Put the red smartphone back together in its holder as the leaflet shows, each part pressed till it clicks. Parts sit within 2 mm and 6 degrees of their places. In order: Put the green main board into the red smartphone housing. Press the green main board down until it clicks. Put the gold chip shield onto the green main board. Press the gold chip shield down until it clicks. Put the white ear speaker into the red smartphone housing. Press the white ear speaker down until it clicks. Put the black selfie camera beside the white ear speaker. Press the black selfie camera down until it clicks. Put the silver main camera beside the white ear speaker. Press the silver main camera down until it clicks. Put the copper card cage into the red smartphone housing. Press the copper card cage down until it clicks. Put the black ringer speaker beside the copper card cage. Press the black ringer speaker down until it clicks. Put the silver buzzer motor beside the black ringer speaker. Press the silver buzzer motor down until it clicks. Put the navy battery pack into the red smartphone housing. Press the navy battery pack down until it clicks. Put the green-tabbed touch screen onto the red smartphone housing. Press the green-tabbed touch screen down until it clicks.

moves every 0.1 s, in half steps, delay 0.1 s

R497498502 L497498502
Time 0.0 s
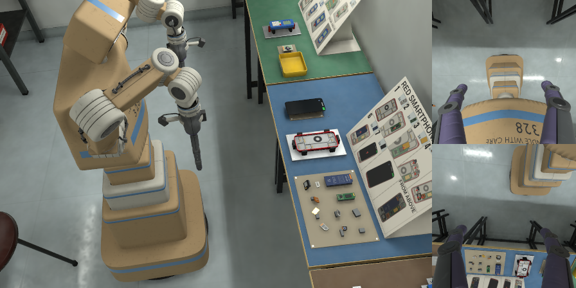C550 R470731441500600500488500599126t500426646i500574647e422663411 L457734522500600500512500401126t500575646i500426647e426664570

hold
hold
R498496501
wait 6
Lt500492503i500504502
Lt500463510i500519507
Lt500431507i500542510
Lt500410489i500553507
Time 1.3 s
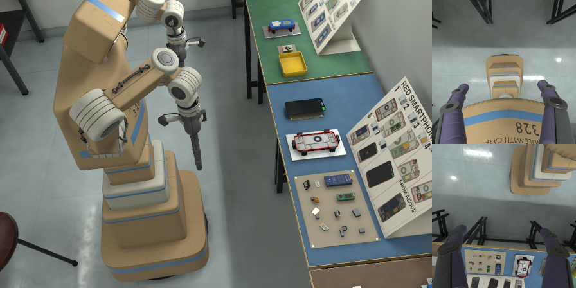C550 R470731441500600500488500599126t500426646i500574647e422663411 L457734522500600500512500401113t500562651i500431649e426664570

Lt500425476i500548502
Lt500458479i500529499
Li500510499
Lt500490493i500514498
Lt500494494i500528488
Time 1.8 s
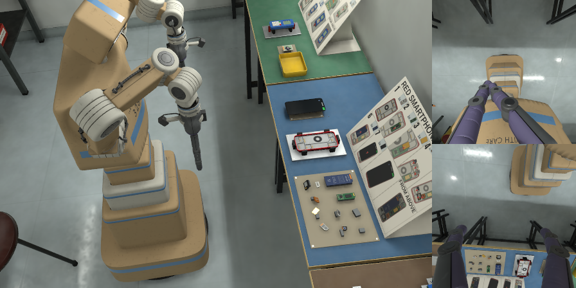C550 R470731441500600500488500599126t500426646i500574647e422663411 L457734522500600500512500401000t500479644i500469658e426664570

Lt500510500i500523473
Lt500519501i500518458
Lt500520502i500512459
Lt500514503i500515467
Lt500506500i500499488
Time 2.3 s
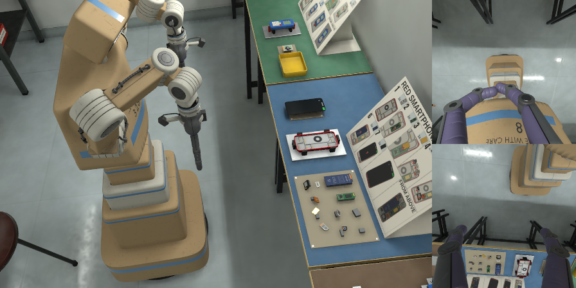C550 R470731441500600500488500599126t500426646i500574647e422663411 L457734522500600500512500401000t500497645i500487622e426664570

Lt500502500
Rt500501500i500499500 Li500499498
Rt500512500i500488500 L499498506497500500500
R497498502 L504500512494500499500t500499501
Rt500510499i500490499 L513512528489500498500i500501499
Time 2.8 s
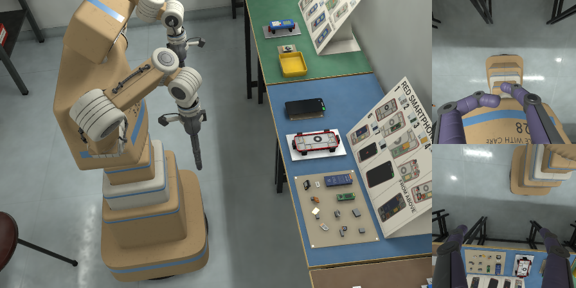C550 R470731441500600500488500599124t500430647i500570647e422663411 L457734522500600500512500401000t500502645i500487609e426665571

Rt500507499i500490499 L524528549480500497500e538520601
Rt500506500i500489500 L535558566472500496500e552542636
Rt500505500i500488500 L538586574466500495500t500499500i500501500
Rt500506500i500488498 L539608576466500495500
Rt500507500i500488494 L538616574466500495500
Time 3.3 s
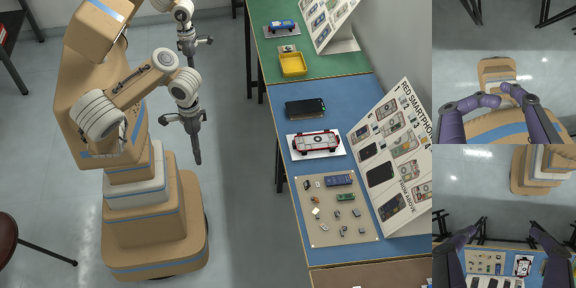C550 R470731441500600500488500599091t500444646i500551647e422663411 L465745534502598481512481403000t500501646i500488609e436673597

Rt500508500i500487487 L537606570468500494500
Rt500508499i500488486 L535588566471500494500
Rt500508496i500489491 L526562555476500495500
Rt500508492i500490496 L516532535485500496500
Rt500509489i500490499 L508512517
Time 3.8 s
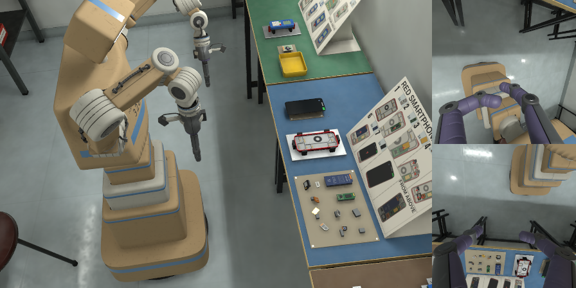C550 R470731441500600500488500599058t500456644i500530632e422663410 L474770550505590456511456411000t500500646i500489609e439697626

Rt500512488i500494499
Rt500510492i500496499
Rt500507496i500498500
Rt500505499
Rt500505500
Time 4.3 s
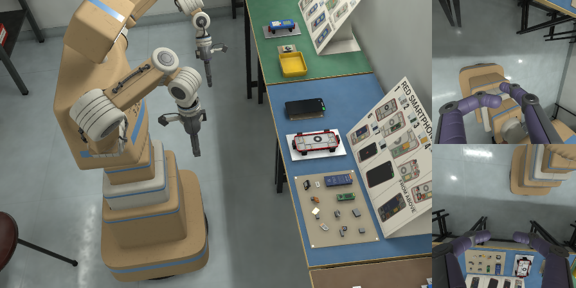C550 R470731441500600500488500599033t500472630i500521630e422663411 L475772552506588454510453412000t500500646i500489609e438699629

Rt500504500
R496496501t500506499i500495498 L497494500
Rt500501500i500499500
R496496501t500503498i500494497
Rt500500501i500502501
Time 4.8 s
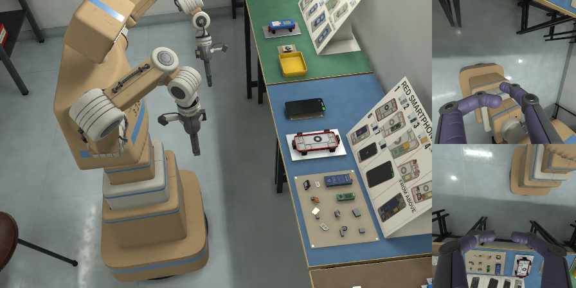C550 R470731441500600500488500599023t500479629i500518630e422663411 L475771552506588454510453412000t500500646i500489609e438699629

Rt500500501
hold
R496496498502502499500
R496492495503506498500i500501500
R496490488505510496500
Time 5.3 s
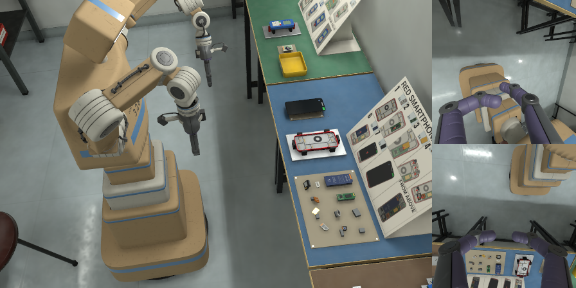C550 R469731441500600501489499599024t500479630i500520631e422663410 L475771552506588454510453412000t500500646i500489609e438699629

R495486484509516496500
R493482478514520495500e474510472
R490480473518526494500e466514465
R487480470521530494500e462522459
R484480469525532494500e461532452
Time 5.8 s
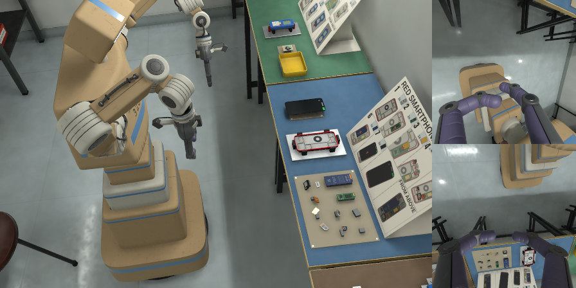C550 R468727436506599511505488599025t500479630i500520631e415665404 L475771552506588454510453412000t500500646i500489609e438699629

R484480469529534496500e459540448
R483482470535536496500e459548446
R484486475540536500500e461560442
R483490480544532502500e467570442
R483494488546530505500e475580444
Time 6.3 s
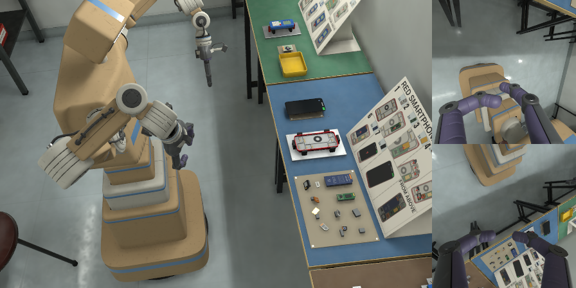C550 R465723429516591538534459585025t500479630i500520631e404677389 L475771552506588454510453412000t500500646i500489609e438699629

R485496496549526508500e485588446
R488496507551520512500e501594452
R490496520551512514500e519598458
R494494532548504517500e536596468
R497492542547496520500e552590479
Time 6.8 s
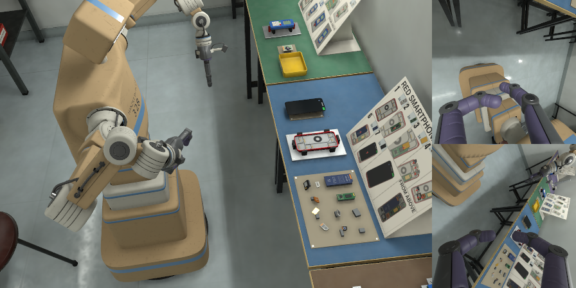C550 R463722431518568571552432552025t500479630i500520631e402701376 L475771552506588454510453412000t500500646i500489609e438699629

R501494552540486520500e569580488
R507500560529478516500e580568503
R516512565520474510500e594558512
R524524565511472502500e586536518
R529534566500470493500e585512526
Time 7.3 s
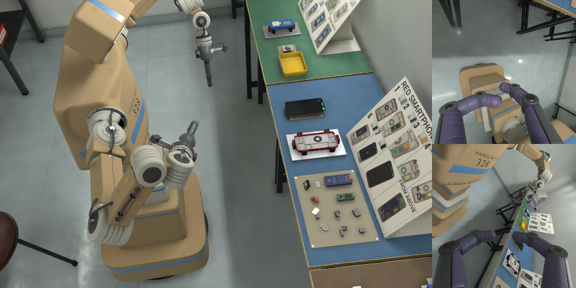C550 R465723445498547588555427540025t500479630i500520631e419720374 L475771552506588454510453412000t500500646i500489609e438699629

R532544563492472489500e579496528
R529550558486472485500e572486533
R525552554482472483500e569478536
R522552546477474482500e562466539
R520552537473476480500e552456539
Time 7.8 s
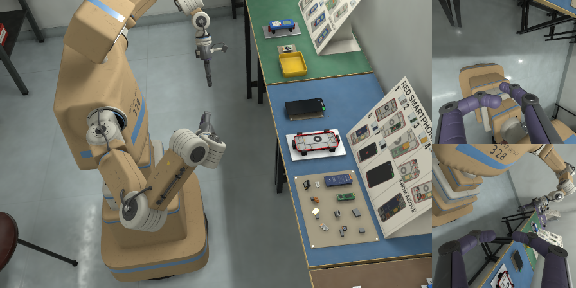C550 R473735460481556580533427559025t500479630i500520631e439720381 L475771552506588454510453412000t500500646i500489609e438699629

R519550526470478480500e544452539
R520548513467480480500e538448541
R520544500464482479500e530438543
R522540489462484479500e523440540
R524534475462486479500e516438541
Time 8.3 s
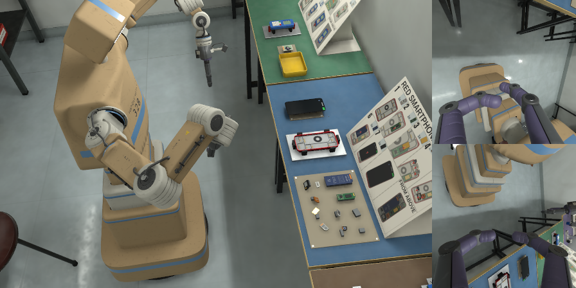C550 R479749463479579557508443582025t500479630i500520631e449707391 L475771552506588454510453412000t500500646i500489609e438699629

R526526465463486480500e509440538
R525516456464490482500e502440536
R526510451464492482500e498444534
R523504448467494482500e494448532
R522498446469494486500e493454530
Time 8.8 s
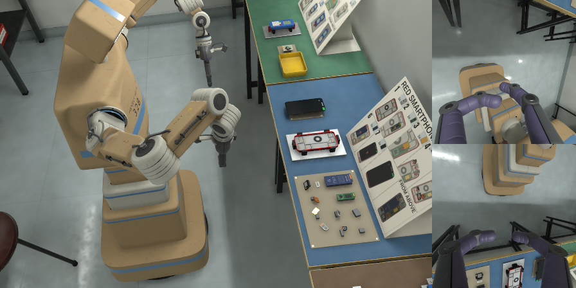C550 R486755451489596527492472596025t500479630i500520631e450692399 L475771552506588454510453412000t500500646i500489609e438699629

R518492447472496486500e490458527
R514488452474498489500e491464524
R512486456478500491500e491470522
R510488463482500493500e494476519
R506488471485500494500e495482514
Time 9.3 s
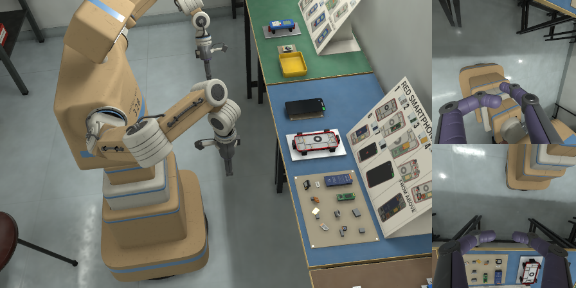C550 R491753438497600506488494599025t500479630i500520631e447682405 L475771552506588454510453412000t500500646i500489609e438699629

R503490480489500496500e498488511
R500494490e502494509
hold
hold
hold
B502500500
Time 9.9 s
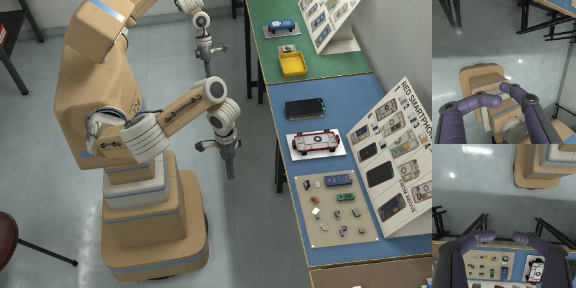C550 R492752434500600500488500599025t500479630i500520631e446679406 L475771552506588454510453412000t500500646i500489609e438699629

B506498500
B511497499
B517495499
B523494498
B528492498
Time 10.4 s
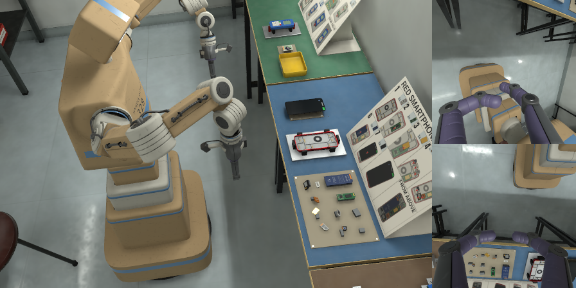C550 R497752433500600500488500599025t500479630i500520631e450679406 L481771551506588454510453412000t500500646i500489609e443699628

B532491498
B536490498
B540489497
B543488497
B546487497
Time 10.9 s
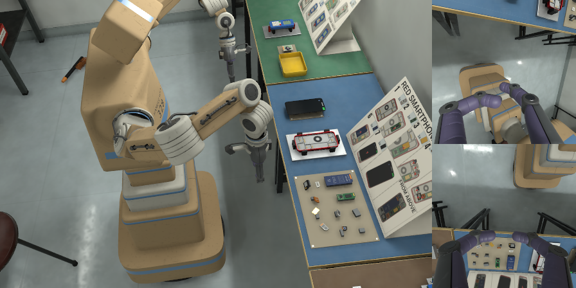C550 R515752429500600500489500599025t500479630i500520631e467679402 L500771547505588454509453412000t500500646i500489609e461699625

B548487497
B550487497
B550487496
B551486496
B548486497
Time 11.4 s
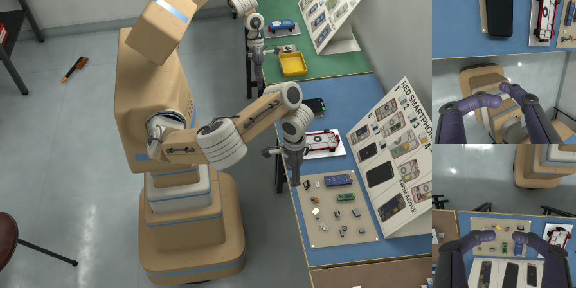C550 R540752424500600500491500600025t500479630i500520631e490679398 L526771542505588454508453412000t500500646i500489609e488699620

B546487497
B545487497
B543488497
B540489497
B536491498
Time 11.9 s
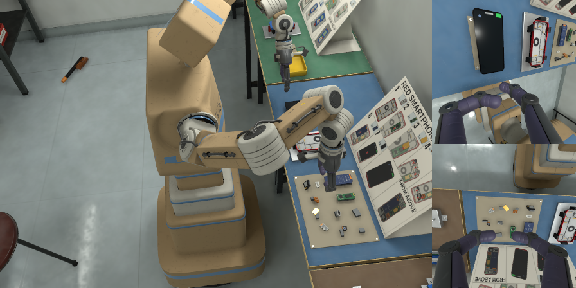C550 R562752419499600500492500600025t500479630i500520631e513679393 L550771537504588454507453412000t500500646i500489609e513699616

B532492498
B526493498
B521494498
B515495499
B510497500
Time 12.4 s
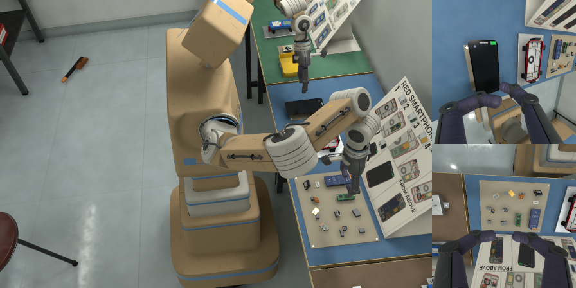C550 R576752415500600500492500600025t500479630i500520631e528679390 L564771534504588454507453412000t500500646i500489609e529699613

hold
hold
hold
hold
hold
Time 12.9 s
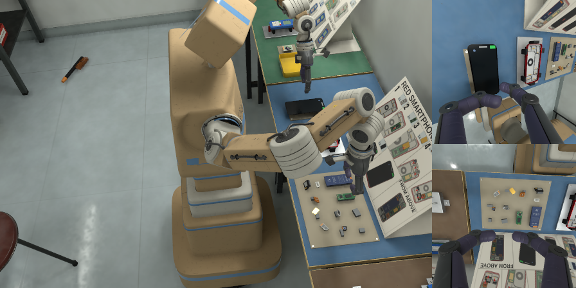C550 R577752415500600500492500600025t500479630i500520631e530679389 L566771534504588453507453412000t500500646i500489609e532699612

R501502504
R502510513e508498511
R508532527e518502517 L497502500
R512556536e532514519 L497510500
R517584542 L498536497
